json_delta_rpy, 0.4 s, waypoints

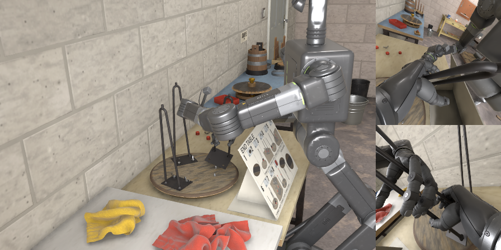R 323 -113 151, 31 82 -47, 95 -25 19, 35, tips 16 12 123, 22 65 123, 4 59 121, -12 68 121, -27 89 109. L 263 -77 239, -82 24 -52, 24 97 6, 78, tips 15 0 125, 21 -93 126, 4 -94 125, -12 -90 122, -27 -99 105. Base. Camera 381 1360 818, 5 -93 -37, -100 -4 -4

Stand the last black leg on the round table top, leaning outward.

{"right": {"position": {"x": 0.7, "y": -2.1, "z": 0.1}, "rotation": {"roll": 0.4, "pitch": -0.1, "yaw": -0.3}, "grip": 0.20, "thumb": {"thumb_x": -1.0, "thumb_y": 39.0, "thumb_z": -9.0}, "index": {"index_x": -1.0, "index_y": -16.9, "index_z": -4.7}, "middle": {"middle_x": 0.0, "middle_y": -1.2, "middle_z": -0.4}, "ring": {"ring_x": 0.3, "ring_y": -6.5, "ring_z": -1.2}, "little": {"little_x": 1.0, "little_y": -2.0, "little_z": 0.0}}, "left": {"position": {"x": 4.5, "y": 0.2, "z": -0.2}, "rotation": {"roll": 1.3, "pitch": 0.7, "yaw": 0.8}, "grip": 0.84, "thumb": {"thumb_x": 0.0, "thumb_y": 1.8, "thumb_z": 0.2}, "index": {"index_x": 0.0, "index_y": -1.2, "index_z": -0.3}, "middle": {"middle_x": -0.1, "middle_y": -0.3, "middle_z": 0.0}, "ring": {"ring_x": -0.1, "ring_y": 0.3, "ring_z": 0.0}, "little": {"little_x": -0.9, "little_y": 0.7, "little_z": 0.9}}, "base": {"forward": 0.1, "left": 0.0, "turn_left": 0.0}}
